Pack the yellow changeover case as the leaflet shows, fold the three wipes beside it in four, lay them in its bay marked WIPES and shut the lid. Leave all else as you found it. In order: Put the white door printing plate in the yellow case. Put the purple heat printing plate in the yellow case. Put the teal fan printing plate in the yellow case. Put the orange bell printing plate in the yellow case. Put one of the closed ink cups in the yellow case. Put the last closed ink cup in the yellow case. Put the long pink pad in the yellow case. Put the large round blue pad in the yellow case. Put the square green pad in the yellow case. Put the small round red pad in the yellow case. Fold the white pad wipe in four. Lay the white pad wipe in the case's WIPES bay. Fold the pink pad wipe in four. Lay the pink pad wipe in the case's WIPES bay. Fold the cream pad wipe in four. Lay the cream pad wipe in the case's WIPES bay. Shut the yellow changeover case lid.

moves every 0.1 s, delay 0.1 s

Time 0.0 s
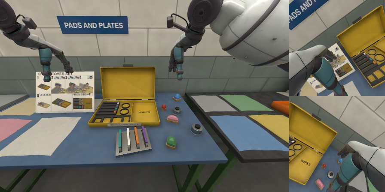C528 R540533372500600500501500600119t521486652i530630654m506630655e633527299 L396534369500600499501499400119t522514652i530370654m506370654e343547268

hold
L503501499500501500500t500497501i500503501m500504500
L507504497500503500500t500493501i500507501m500507500
L513507494500506500500t500490501i500510501m500510500
L519510491500509500500t500489500i500510500m500511500
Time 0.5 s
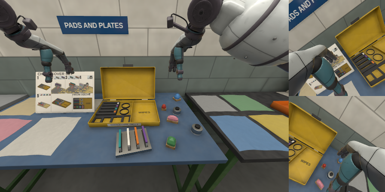C528 R540533372500600500500500600119t521486652i530630654m506630655e633527299 L398535369500600499498499400113t522509653i530376655m506375654e343547268

L524513488500512500500t500490500i500510500m500511500
L528514487500513500500t500490500i500510500m500511500
L530515487500514500500t500489500i500511500m500511500
L530515487500514499500t500488500i500511500m500511500
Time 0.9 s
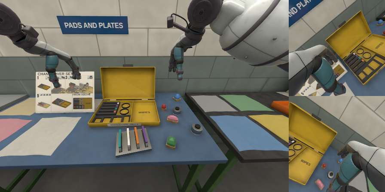C528 R540533372500600500500500600119t521486652i530630654m506630655e633527299 L411541363499600500478500403083t522494653i530391655m506390654e343551267

L530515486499514499500t500488500i500511500m500511500
L530515486499514499500t500489500i500510500m500511500e501505501
L530516487500514499500t500490500i500511500m500511500e500505499
L529516487500513499500t500491500i500511500m500511500
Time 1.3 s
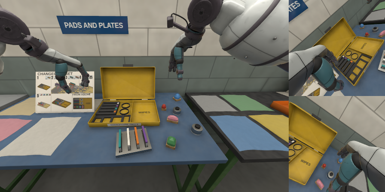C528 R540533372500600500500500600119t521486652i530630654m506630655e633527299 L422547358500600499460499408059t522482653i530403655m506403655e343553267

L530515486500514500500t500491500i500511500m500511500
L530515486499514500500t500491500i500511500m500511500
L530515487499514499500t500491500i500506500m500506500
L530515487500514499500t500490500i500506500m500505500
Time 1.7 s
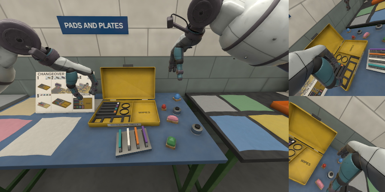C528 R540533372500600500500500600119t521486652i530630654m506630655e633527299 L435554352499600500443499418034t522471653i530416655m506416655e344556268

L529516486500514500500t500499499i500504499m500501499
L529515486500513500500t500492498i500510498m500506499
L530515487499513499500t499500500i500501500m500502500
L530516487499514499500t500498501
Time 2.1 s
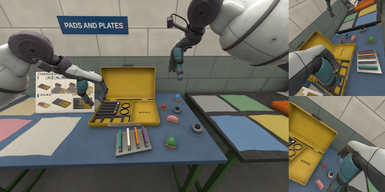C528 R540533372500600500500500600119t521486652i530630654m506630655e633527299 L449561346500600500426500433019t522463652i530425654m506422654e348562273

L530516487500514500500t500500501i500499500m500500501e508508511
L530515486500514500500t501490498i500506498m500504499
L530514486500514499500t500499500i500501500m500501500
L530515486500514499500i500497501m500499500
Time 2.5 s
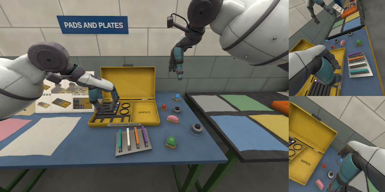C528 R540533372500600500500500600119t521486652i530630654m506630655e633527299 L460566340499600500415500448015t522459652i530426653m506423654e351564277

L529516487500514500500
L529515487500514500500
L528516487499513500500
L526518488499511500500
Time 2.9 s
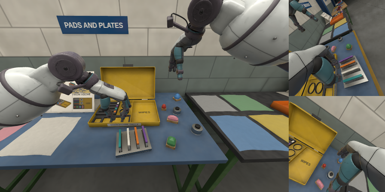C528 R540533372500600500500500600119t521486652i530630654m506630655e633527299 L474574334500600500405500468021t521462653i530421655m506421654e359571285

L521522491500509499500
L515526493500507499500
L508528496500504500500
L504528498500502500500
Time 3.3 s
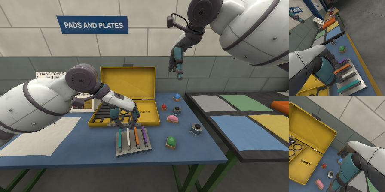C528 R540533372500600500500500600119t521486652i530630654m506630655e633527299 L481584331500600500402500479021t521462653i530421655m506421654e362577287

L502523499
L501517499e497505494
L500510500
L500504500
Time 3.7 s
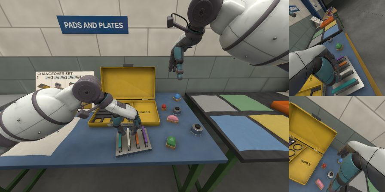C528 R540533372500600500500500600119t521486652i530630654m506630655e633527299 L482592331500600500402500479021t521462653i530421655m506421654e361580284

hold
hold
L499502500t500498500i500502500m500502500
L499504501m500501500
L499506502t501493498i500505498m500502499
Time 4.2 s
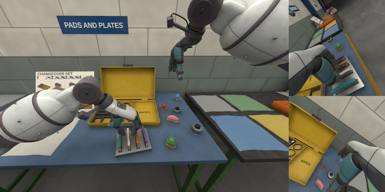C528 R540533372500600500500500600119t521486652i530630654m506630655e633527299 L481592331500600500402500479020t521462653i530421655m506421654e361580284

L499507502t500499500i500502500m500502500
L499509502t500496499i500503499
L499509502t500494498i500504499m500502499
L499509501t499502500i500499500m500501500
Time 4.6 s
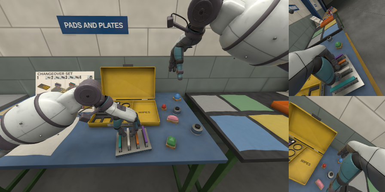C528 R540533372500600500500500600119t521486652i530630654m506630655e633527299 L481595332500600500402500479014t522458653i530425654m506424654e361582283

L499509500t500501501i500499501
L500508500t500500501i500500501m500501500
L500507500t501496499i500503499
Lt500502500i500499500m500498501
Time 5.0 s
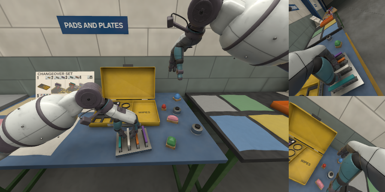C528 R540533372500600500500500600119t521486652i530630654m506630655e633527300 L481598332501600501402501479010t522457653i530426654m506426653e360583282

Lt500504501
Lt499505501i500497501m500496502
Lt500502501m499496503
Lt500499500i500501500m500498502
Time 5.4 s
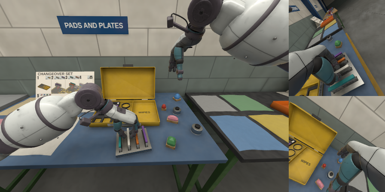C528 R540533372500600500500500600119t521486652i530630654m506630655e633527300 L481598332501600501402502479014t521459653i530425654m506426653e360583281

Lt500495500i500505500m500503501
Lt500495500m500504500
Lt500495500i500505500m500504500
L500506500t500501500i500505500m500498501
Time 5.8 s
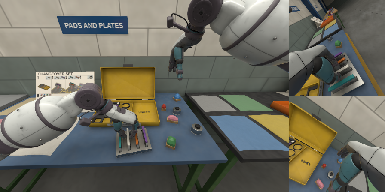C528 R540533372500600500500500600119t521486652i530630654m506630655e633527300 L481598332501600501402502479008t521457654i530428655m506430654e360583281

Li500505500
Lt501493498i500503499m500499500
Lt502481494i500507496m500502499
Lt503472490i499513494m500505498
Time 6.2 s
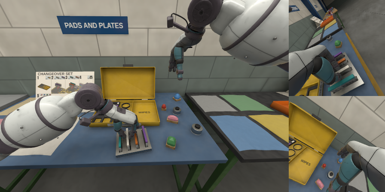C528 R540533372500600500500500600119t521486652i530630654m506630655e633527300 L481598332501600501402501479007t521459654i530432655m506431653e360583281

Lt503471489i499516493m500506498
hold
hold
L500503500t501486496i500509497m500503499
L500501500t501500500i501500500m500499500
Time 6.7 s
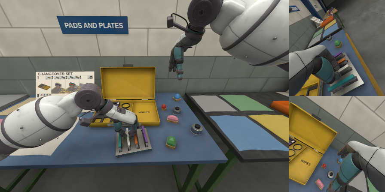C528 R540533372500600500500500600119t521486652i530630654m506630655e633527300 L481598332501600501402502479004t522455653i529431654m506431653e360583281

L500500501t500501500i500499500
Lm500499500
Lt500500499i499499500m500499500
Li500499500m500498500
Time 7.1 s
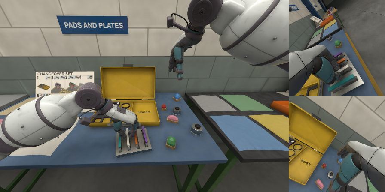C528 R540533372500600500500500600119t521486652i530630654m506630655e633527299 L481598332501600500402501479008t522458653i529429655m506430653e360583282

L500499500t500502500i500497500m500497500
L500496500t500502500i500498500m500497500
L501492500
L501489500t500501500m500500499
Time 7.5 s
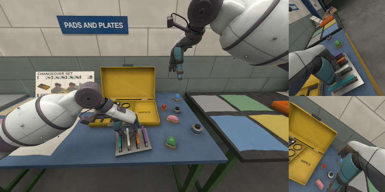C528 R540533372500600500500500600119t521486652i530630654m506630655e633527299 L481597332500600500402500479013t522460653i529426655m506427653e361583282

L500489500t500499500m500501500
L499491500i501498500m500499501
Lt499500500
L500498500m500498501
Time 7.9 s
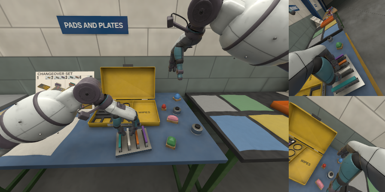C528 R540533372500600500500500600119t521486652i530630654m506630655e633527299 L481593332500600500402500479013t522459653i529426655m506427653e361581283

Lt500501500
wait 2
Lt500505502i500492502m500503498
Lt499521503i497474503m501516483
Lt500537502i495457501m502523459
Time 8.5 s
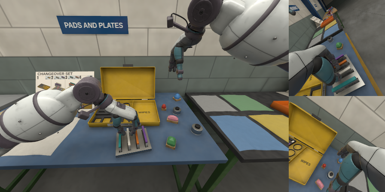C528 R540533372500600500500500600119t521486652i530630654m506630655e633527299 L481593332500600500402500479016t521461653i530423655m506426654e361581284

Lt501542498i494457496m502516448
Lt501531497i494471495m502504459
Lt500521496m501498479
Li498494498
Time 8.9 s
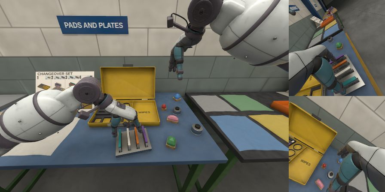C528 R540533372500600500500500600119t521486652i530630654m506630655e633527299 L481593332500600500402500479077t522507654i523374654m508446597e361581284

hold
hold
hold
Lt500498501i500502501
Lt500495502i500505502
